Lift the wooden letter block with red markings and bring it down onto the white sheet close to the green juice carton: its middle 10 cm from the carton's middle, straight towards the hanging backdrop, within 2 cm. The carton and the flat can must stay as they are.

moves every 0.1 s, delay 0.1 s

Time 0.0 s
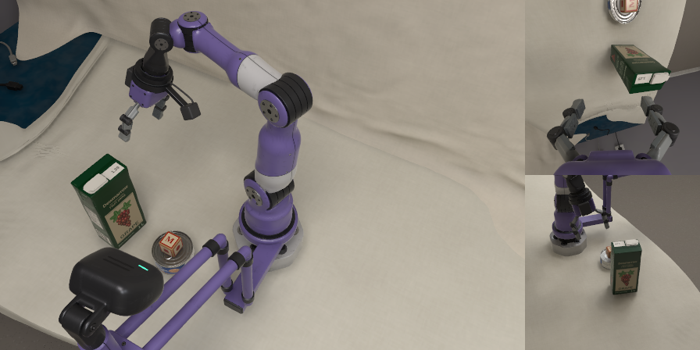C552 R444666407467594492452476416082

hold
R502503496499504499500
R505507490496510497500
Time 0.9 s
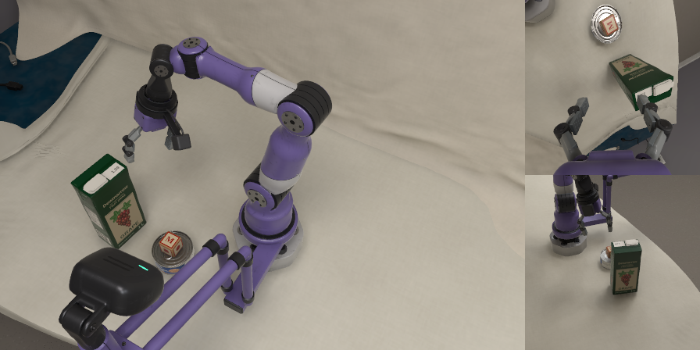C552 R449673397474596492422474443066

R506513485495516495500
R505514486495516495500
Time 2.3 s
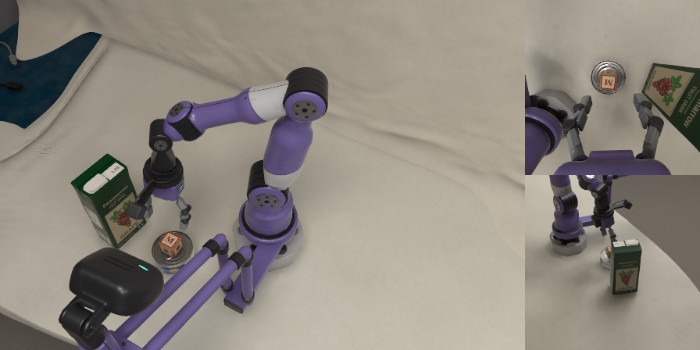C552 R455697375491599486406496535064

R502509493498510497500
hold
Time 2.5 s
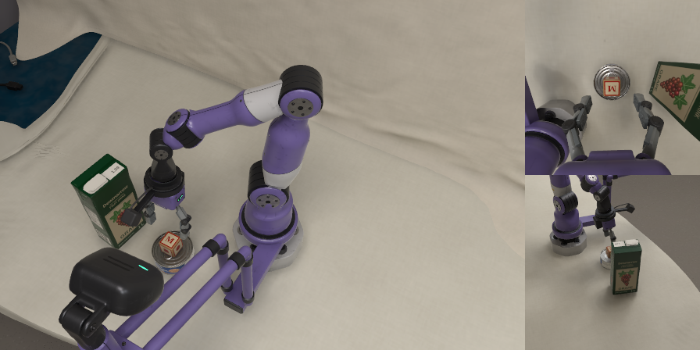C552 R456700373492599485411500545064

R500500500
hold
hold
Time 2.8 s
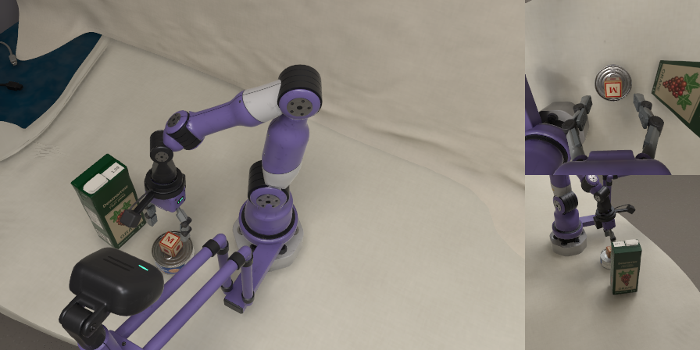C552 R456701373492599485411500546064

R499507499499500500500
R499517498
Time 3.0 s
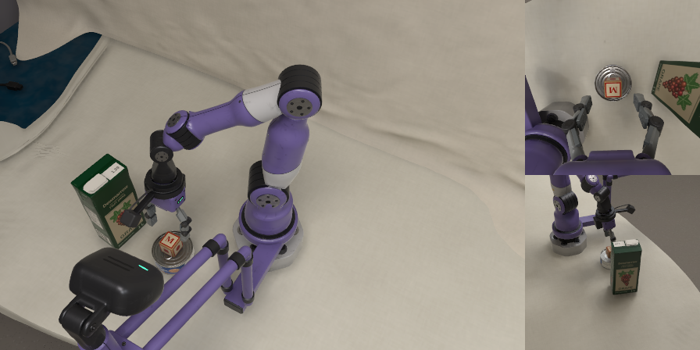C552 R456701373492599485411500546064

R500521498
R499521498500501501500
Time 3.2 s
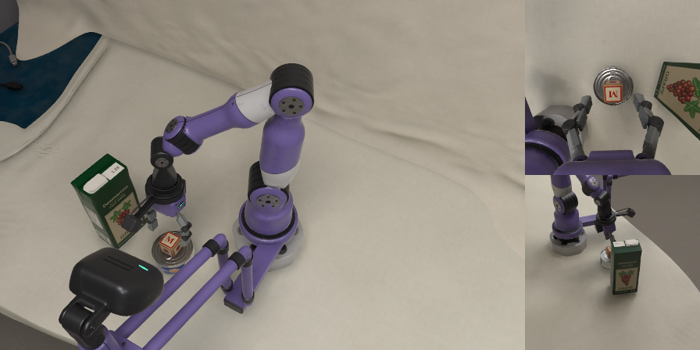C552 R456706373492598484411501546064

R499518499
R500513499
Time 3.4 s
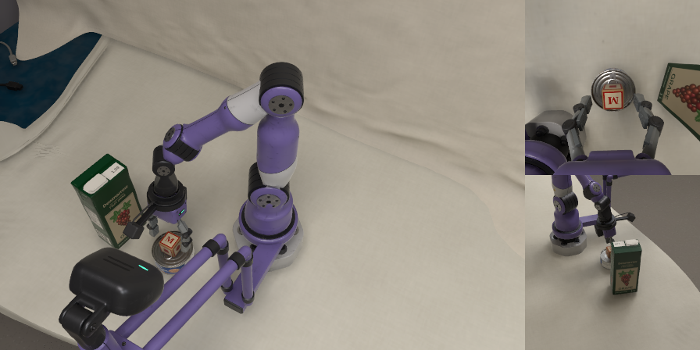C552 R455710372492598484412500547064

R500507499
hold
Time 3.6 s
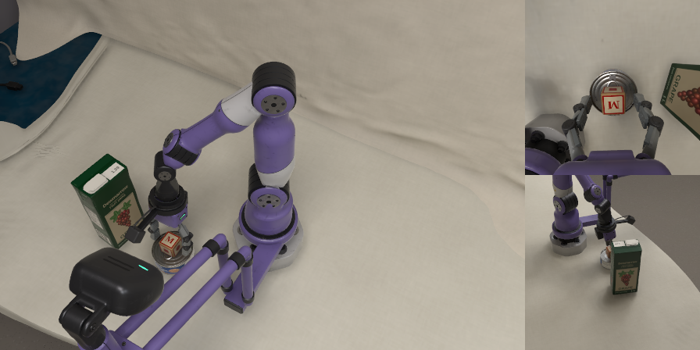C552 R455713372492598484412500547064

hold
R500500500500500500460
R500500500500500500460
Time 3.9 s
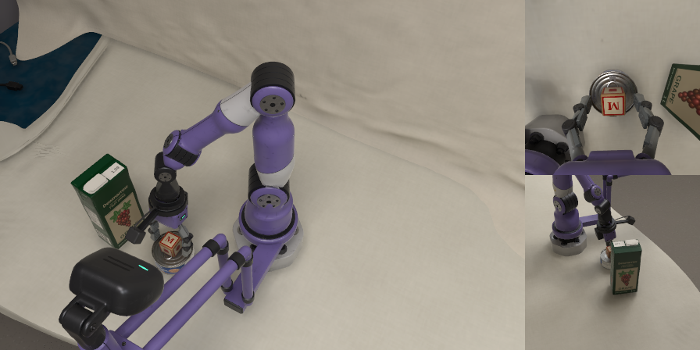C552 R455713372491598484412500547064

R500500500500500500460
hold
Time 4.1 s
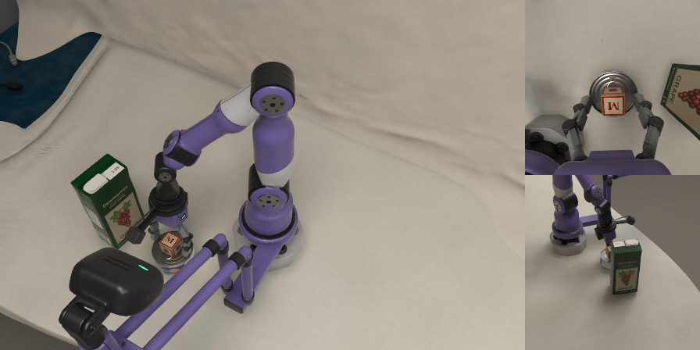C552 R455713372491598484412500547062

R500500500500500500460
R500500500500500500463
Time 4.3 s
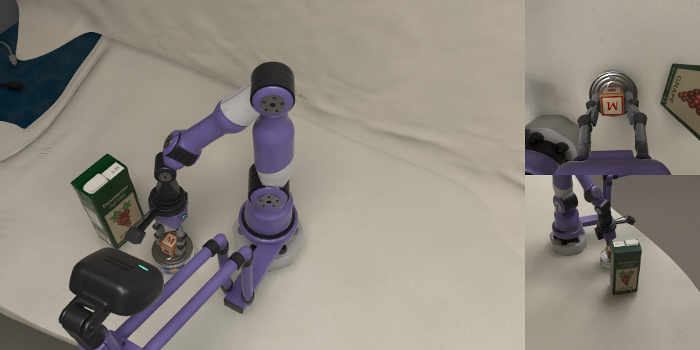C552 R455713372491598484412500547033

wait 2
R500499500
R500495500
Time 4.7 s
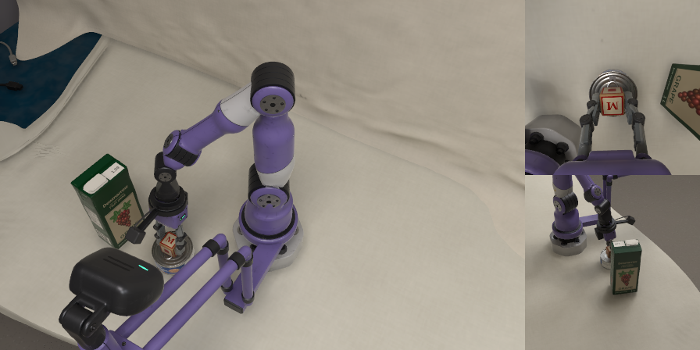C552 R455713372491598484412500547033

R500490500
R500484500
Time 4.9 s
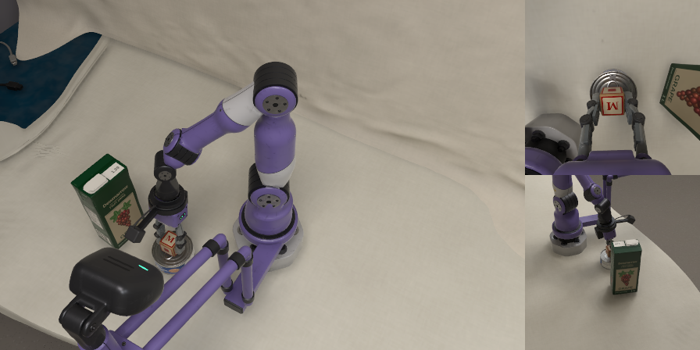C552 R455711372491598484412500547033

R500481500
R500489500
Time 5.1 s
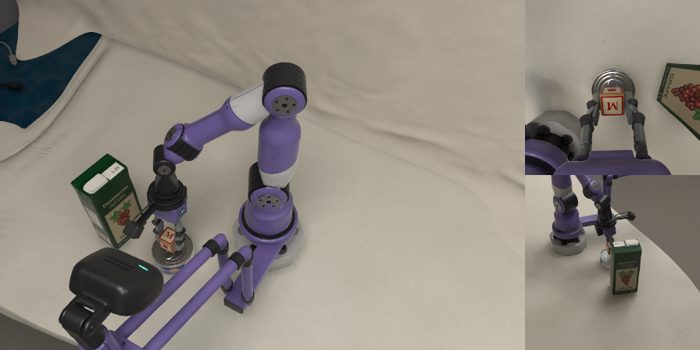C552 R455707372491598484412500547033

R499497500
hold
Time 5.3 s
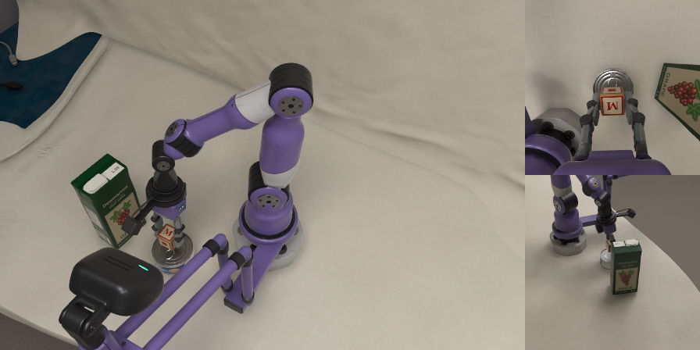C552 R455706372491598484412500547033

hold
R498501517
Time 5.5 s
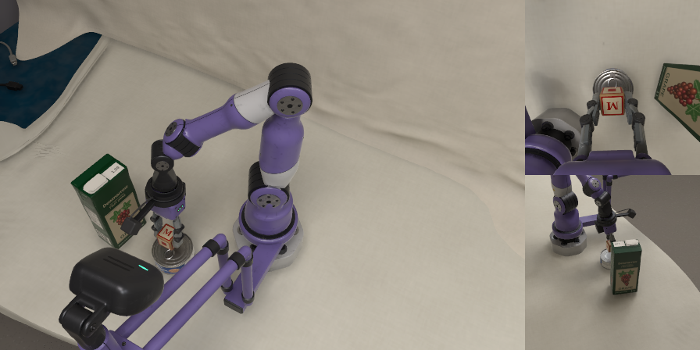C552 R455706372491598484412500547033

R495503534
R494504544
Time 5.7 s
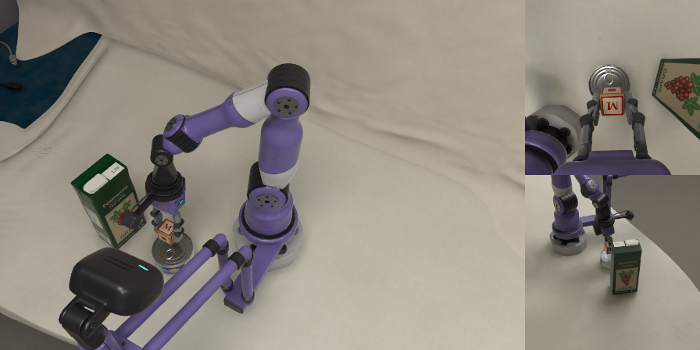C552 R454706377491598483412500547033

R492506549
R487509550
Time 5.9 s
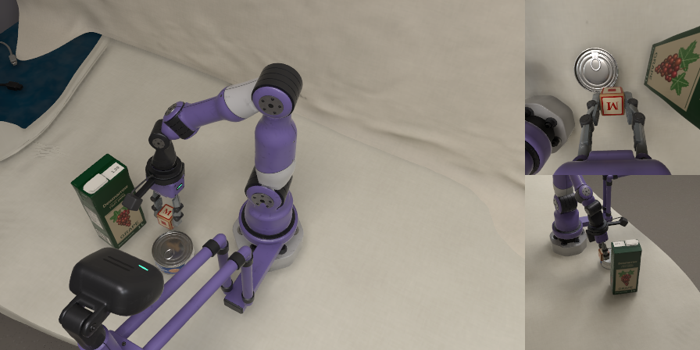C552 R453707387492598483412501547033

R482513547
R477517540
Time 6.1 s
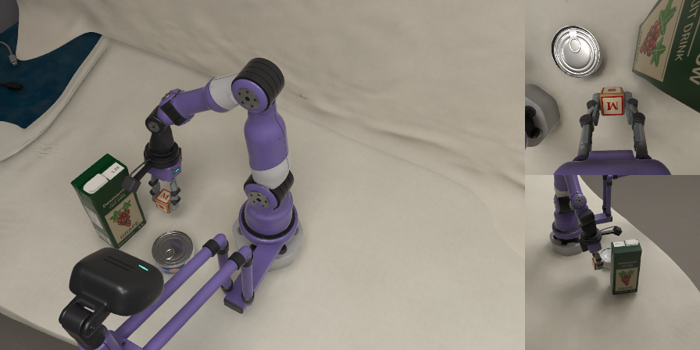C552 R449709398492598483412501547033

R473520531
R476522521
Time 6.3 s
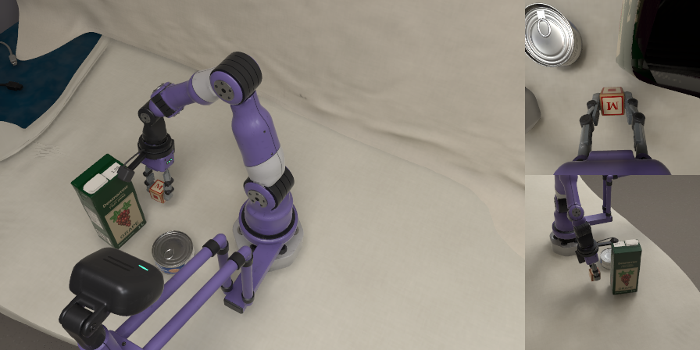C552 R444713406492598483412501547033

R482522513502499501500
R489517507
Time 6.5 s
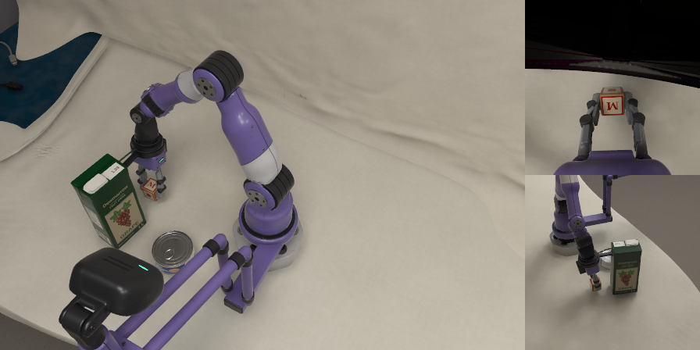C552 R439719410492598483412501547033

R494511503501500500500
R498506501
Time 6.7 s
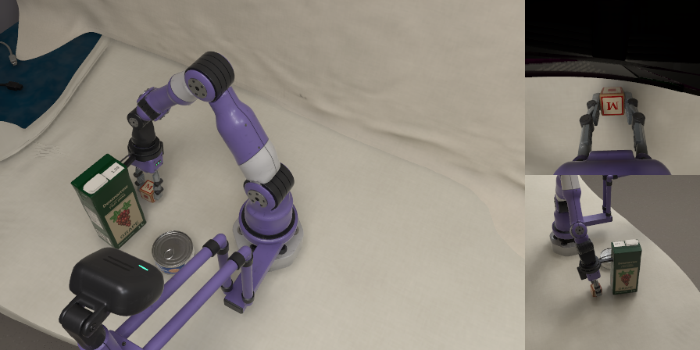C552 R437722411492598484411500546033

hold
hold
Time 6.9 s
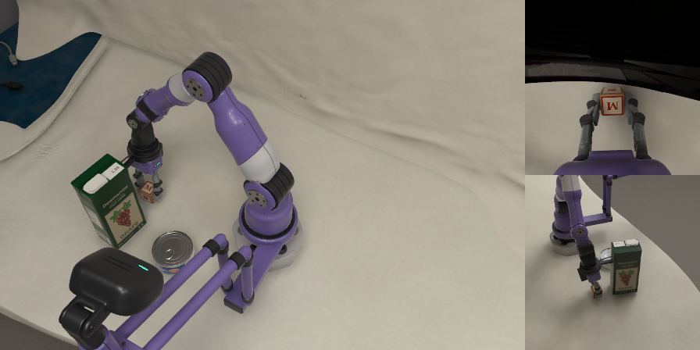C552 R437723411492598485411500546033

hold
R499501499500500500519
hold
R500501500
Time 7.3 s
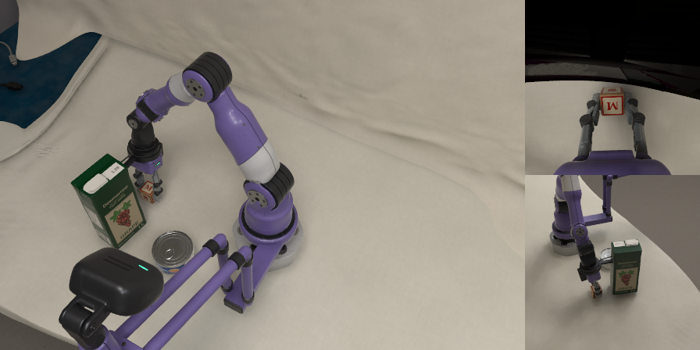C552 R437723411492599485411500546033

hold
hold
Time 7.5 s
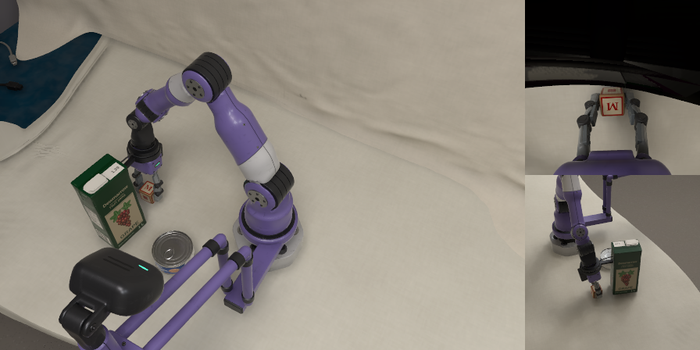C552 R437723411492599485411500546047

hold
hold
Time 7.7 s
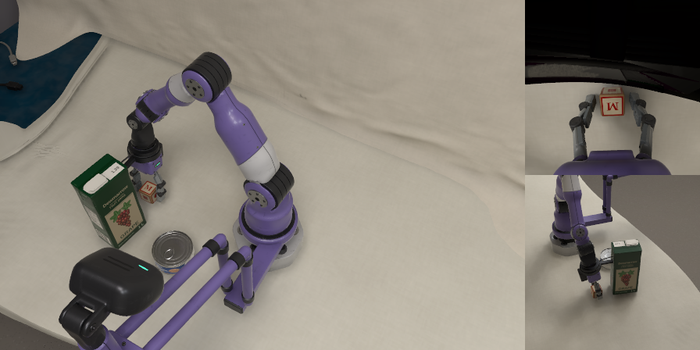C552 R437723411492599485411500546052

R500492500498500501500
R500481501495500503500
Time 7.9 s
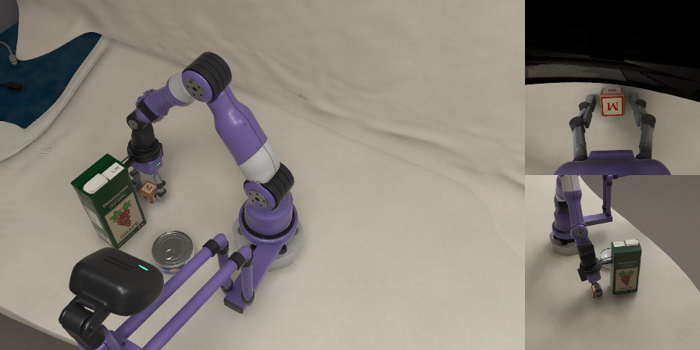C552 R437722411492598484411500546052

R501475502492500505500
R502474503489500506500
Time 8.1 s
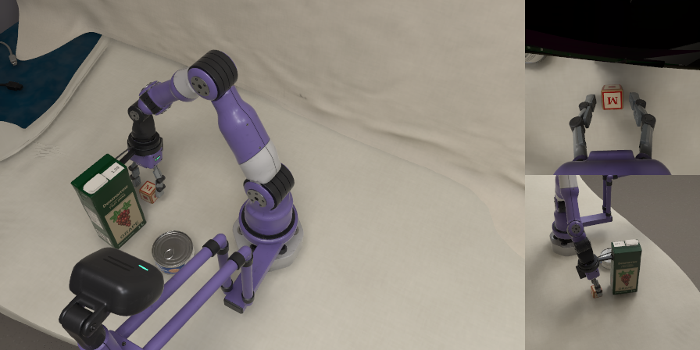C552 R437717411489597480411500546052

R503475505487500506500
R503477507486500507530
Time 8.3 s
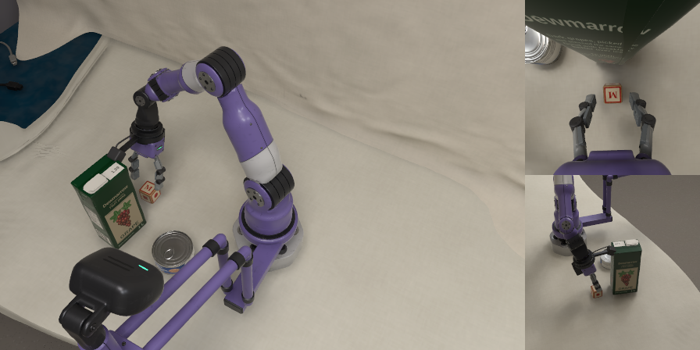C552 R437711412484594471411500547052

R504479509486500507500
R506482510487500507500
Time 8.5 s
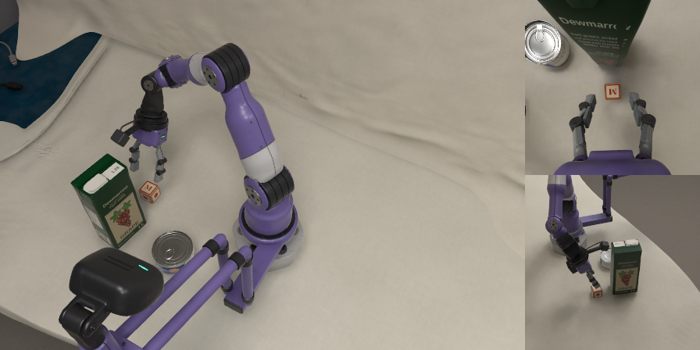C552 R438706414479590461412500547052

R506485510488500507500
R505489509489500506500
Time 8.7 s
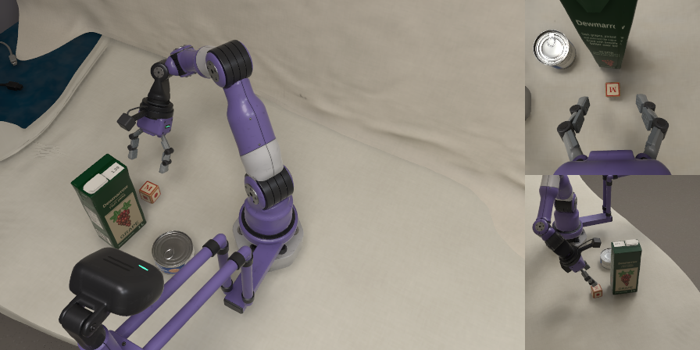C552 R440702416475585453412500547079

R504493506492500504500
hold
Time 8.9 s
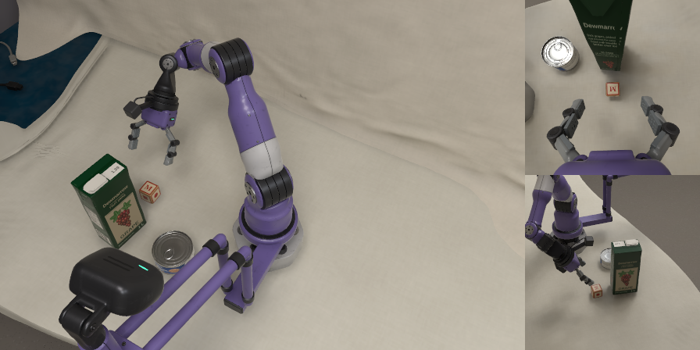C552 R440700418471580447412499547082

hold
hold
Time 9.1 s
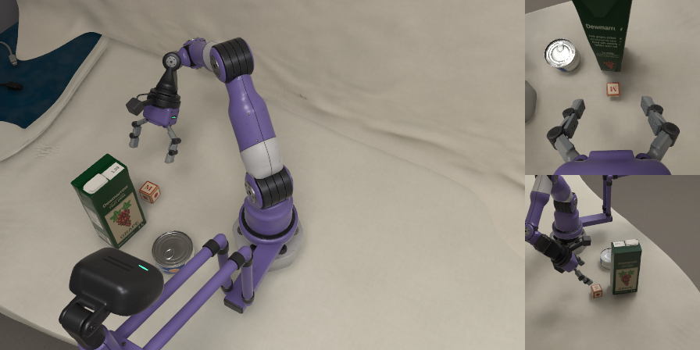C552 R441700418471579446412500547082

hold
R500500501
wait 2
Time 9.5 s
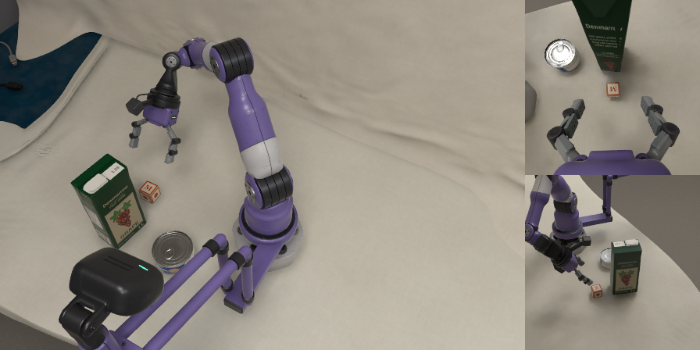C552 R441700419471579446412500547082

hold
hold
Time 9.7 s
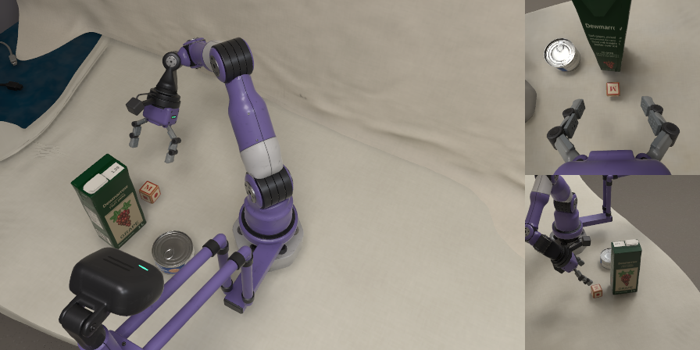C552 R441700419471579446412500547082

hold
hold
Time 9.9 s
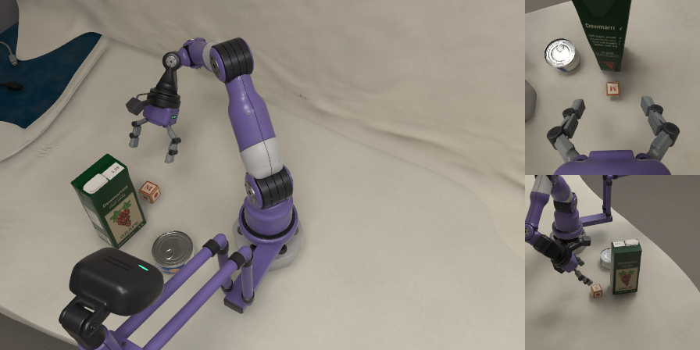C552 R441700419471579446412500547082

hold
hold
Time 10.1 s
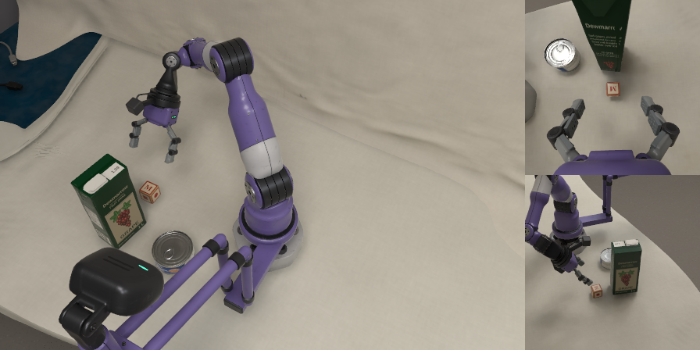C552 R441700419471579446412500547082

hold
hold
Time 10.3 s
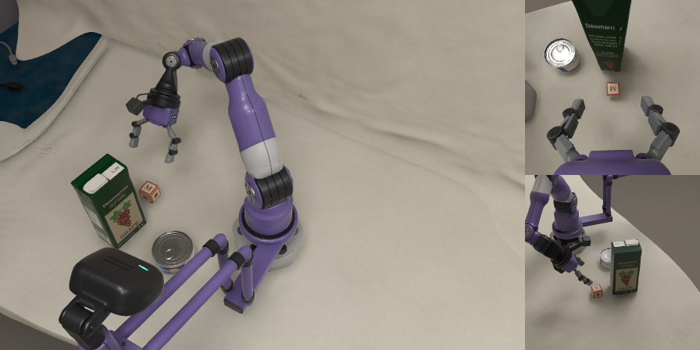C552 R441700419471579446412500547082

done
